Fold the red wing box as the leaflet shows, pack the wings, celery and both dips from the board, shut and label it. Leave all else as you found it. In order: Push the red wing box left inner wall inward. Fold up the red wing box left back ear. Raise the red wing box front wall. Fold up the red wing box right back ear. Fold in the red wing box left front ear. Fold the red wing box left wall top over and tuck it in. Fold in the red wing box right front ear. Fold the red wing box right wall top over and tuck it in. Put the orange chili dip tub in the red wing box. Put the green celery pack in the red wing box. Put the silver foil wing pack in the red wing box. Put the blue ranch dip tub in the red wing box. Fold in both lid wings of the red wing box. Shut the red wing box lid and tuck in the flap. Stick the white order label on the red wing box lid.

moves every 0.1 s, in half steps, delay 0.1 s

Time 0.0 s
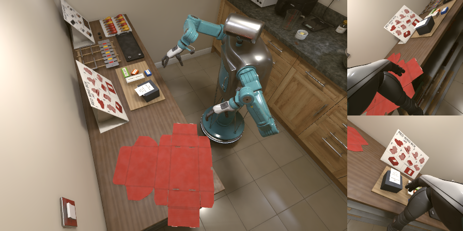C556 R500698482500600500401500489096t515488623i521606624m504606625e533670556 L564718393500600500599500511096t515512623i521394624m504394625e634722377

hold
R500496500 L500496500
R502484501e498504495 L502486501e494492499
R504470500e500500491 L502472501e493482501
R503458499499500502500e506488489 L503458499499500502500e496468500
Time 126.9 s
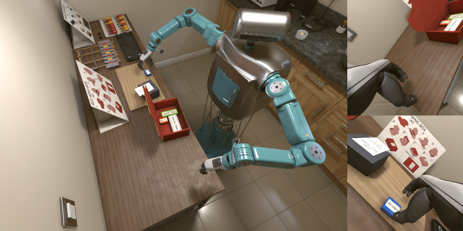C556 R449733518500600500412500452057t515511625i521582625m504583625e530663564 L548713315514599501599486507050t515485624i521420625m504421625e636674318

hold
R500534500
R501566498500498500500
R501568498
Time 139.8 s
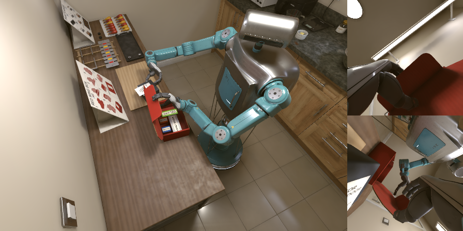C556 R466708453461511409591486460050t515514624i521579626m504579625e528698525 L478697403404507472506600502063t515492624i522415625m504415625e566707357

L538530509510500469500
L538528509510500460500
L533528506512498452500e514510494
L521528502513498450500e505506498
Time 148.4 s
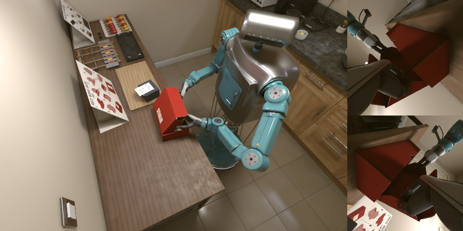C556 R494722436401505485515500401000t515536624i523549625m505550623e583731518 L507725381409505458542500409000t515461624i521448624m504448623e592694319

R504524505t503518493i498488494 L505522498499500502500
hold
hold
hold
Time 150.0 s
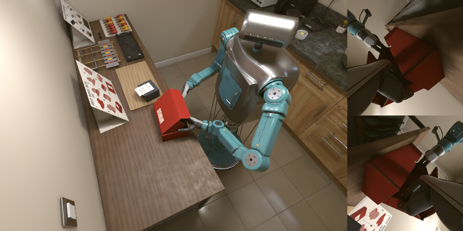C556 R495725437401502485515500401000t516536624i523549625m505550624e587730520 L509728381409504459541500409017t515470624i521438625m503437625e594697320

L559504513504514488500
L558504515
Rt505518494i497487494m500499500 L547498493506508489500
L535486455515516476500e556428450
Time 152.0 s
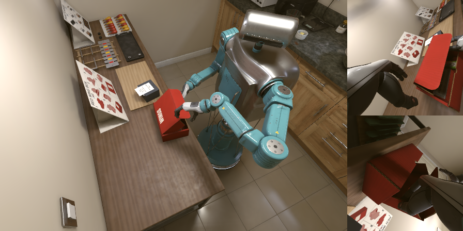C556 R495725437401503485515501401000t515537624i518549625m504551625e587731520 L516696380479598493596519479060t515490625i521416626m504416625e587653312

L457496593513450471500
L455502601511452472500
L460512596508458477500
L468528585505468482500
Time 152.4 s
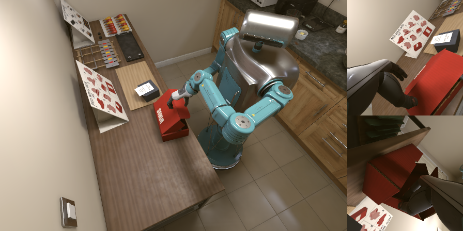C556 R495726437401503485515501401000t515537624i518549625m504551625e587731520 L508695400503600499599498515060t515490625i521416626m504416625e562646333

Ri502484493 L476540562504478488500
L486548535503490495500e478522538
L492548514500498504500e491522513
L494542503496500516500e497518501
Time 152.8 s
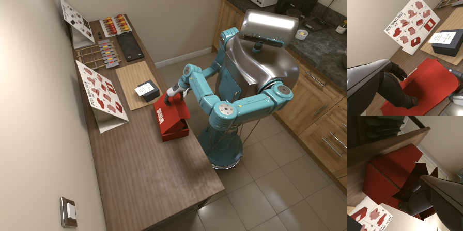C556 R495726437401503485515501401000t515537624i519549625m504551625e587731520 L503704411510599502595490529060t515490625i521416626m504416625e551650349

L491534500497500519500e498514504
L486530497498502512500
L480530494499502502500
L475528491502500492500t501500499
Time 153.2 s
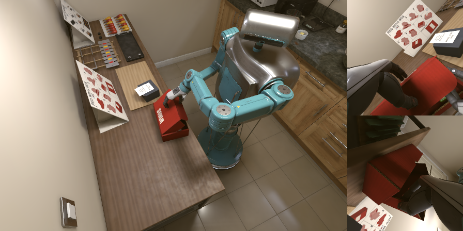C556 R495726437401503485515501401000t515537624i519549625m504551625e587730520 L501711411500600500596500528061t514491625i521416626m504416625e550653350

L479520493503500490500
L487514495t502496500
Lt502492500
Rt505517494m500498499 Lt503491500
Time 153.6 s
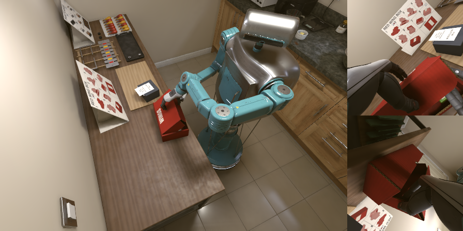C556 R495726437401503485515501401000t515537624i519549625m505551625e587730520 L498713411506600502596494528067t514498624i521416626m504416625e550655350

Lt503489500
R502500501t503509497i501491496m500499499 Lt503488501
R504506500t501500500i500501500m500500501 Lt503487501
R520510506499496493500t500499500m500501500
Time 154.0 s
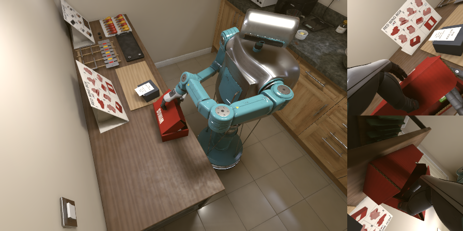C556 R495726437401502485515501401000t515536624i520550625m505551625e587730520 L498713411506600502596494528066t514497624i521416626m504416625e550655350

R544514515501488485500t500499500i499501500m500502500 Lt503485500
R562510520503486486500t500499500i499502500m500503500 L496504498t503486500
R562508520t500498500i499503500m500503500 Lt503489500
R538500531498494490500t500493500i500512500m500510500 L506510501497500510500
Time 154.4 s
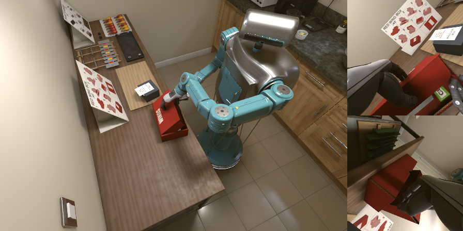C556 R505729440403510479522501402003t515534624i518552625m505554625e589727528 L498714410505600502596494528056t516487624i521416626m504416625e550656350

R502490556499488477500t500495500i502511500 L519526503491500525500t501495500
R473484567498480465500t500498500i502507500m499505500 L526540507488500539500t500497500
R459480564496476457500t500495500i502508500m499507500 L528546508486500543500t500499500
R457478554493480458500t500494500i501507500m500507500e376364597 L524542506490500536500t499500500e491528520
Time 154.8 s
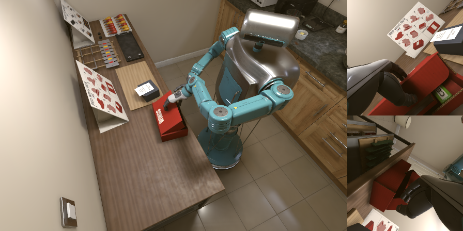C556 R505727451409528468532495405018t515529624i520562625m504562625e582715546 L501719411485599495595516528055t517485625i521415626m504415625e550658350

R460478545491492466500t500496500m500506500e416386560 L517534502495500522500t499501500i501501500m500501500e492522519
R468480535489498474500 L512528502497500514500t499501500e496520512
R474480527487500477500 L511526501497500510500t499501500i501502500m499502500e498520512
R476482528493506476500 L508518502499500497500t499504500i500499500m499499500
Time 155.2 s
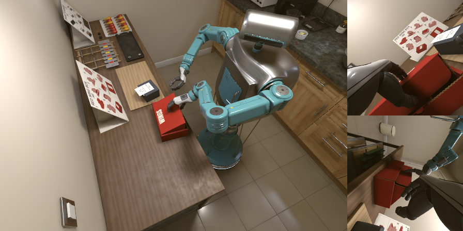C556 R498723459421546460535480409029t515524624i521569625m504569625e561690561 L504725412469595491591533527060t516489625i521415626m504414625e548663354

R483480523502512471500 L505504503504500480500i500498500
R491480513507516470500 L504494502509498466500t499502500
R493478512511522467500 L501492503512500456500m500501500
R490474515514526462500 L500494500514500448500e506482480
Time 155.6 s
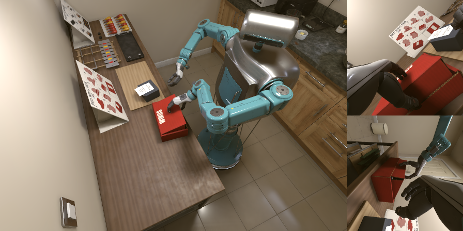C556 R495719463429562468521475406029t515524624i521569625m504569625e558682563 L505726413483598495594517528067t515493625i521412625m503410625e549663353

R490470515514528457500 L502498501515500447500m501504500
R488470514515530456500 L502506501517500448500
R484474517515530456500 L502516501515500456500m501505500
R478480516517528455500 L502526501511500472500m500505500
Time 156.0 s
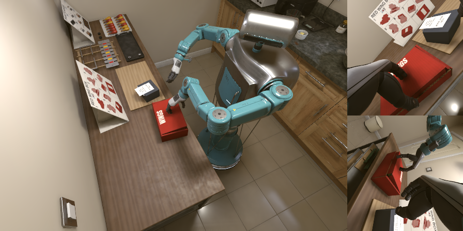C556 R493714467447584489494483402029t515524624i521569625m504569625e554687559 L507726413521598506594479528067t515494625i521412625m504412625e549662351

R474484515517526455500 L504524502505500487500m500502500
R471484516517526455500 Lm500499500
R468486517517526455500 L499488493500506500500t500496500i500506500m500505500
R466486516518526453500 L499454481500514500500t500490500i500511500m500511500
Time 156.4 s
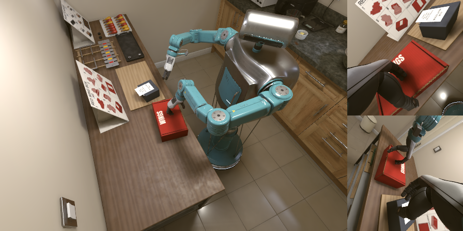C556 R489711471478597507471501404029t515524624i521569625m504569625e541689549 L507729414529595509591469526065t515494625i521412625m504414625e549665351

R476488512514520465500 L496440461500526500500t500489500i500512500m500512500e517460459
R491494504508508484500 L494462443499542502500t500490500i500512500m500511500
R499500502 L492484430501550503500t500490500i500505500m500505500
L491492427501554503500t500497500i500505500m500504500
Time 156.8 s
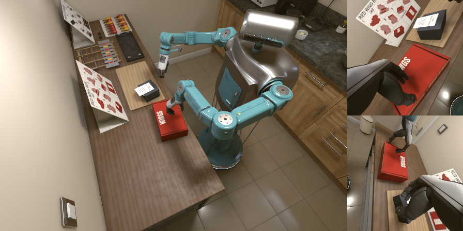C556 R486709474500599517463516408029t515524624i521569625m504569625e531688540 L506720404530595502595470504039t515482625i521427625m504428625e553659343

L491494427501554503500t500496500i500503500
L490494429501554503500t500498499
L491492427501554503500t500492498i500505499m500503499
L493492428501554503500t500499500i500501500m500499500
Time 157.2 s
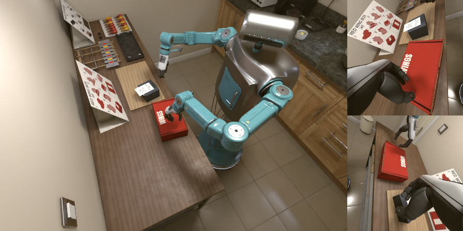C556 R485709474499599517463516408029t515524624i521569625m504569625e531688540 L504718388526596491590472467031t515476624i521430625m504431625e561660331

L493494428501554503500m500499500e530500469
L493494428501554503500t500502501
L494494443499542502500i500499500
L497498471499522502500
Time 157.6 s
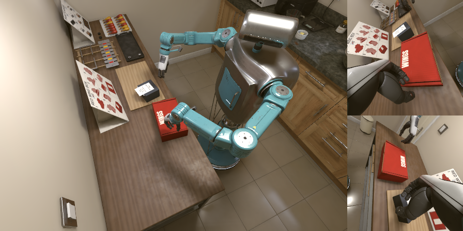C556 R485709474499599517463516408029t515524624i521569625m504569625e531688540 L503717373520597483572474435030t515476625i521431625m504431625e568660324

hold
hold
B500500501
B503500511
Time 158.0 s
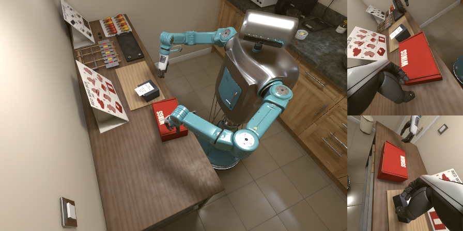C556 R485709474499599517463516408029t515524624i521569625m504569625e531688540 L503716371518597482568475431030t515476625i521431625m504431625e569661323

B508501528
B512503545
B514504554
B514504554
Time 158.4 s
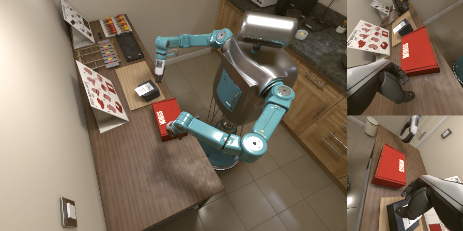C556 R479709459498599517472515405029t515524624i521569625m504569625e521688532 L507716358520597484574474438030t515476625i521431625m504431625e576661319

B512503544
B507501527
hold
hold
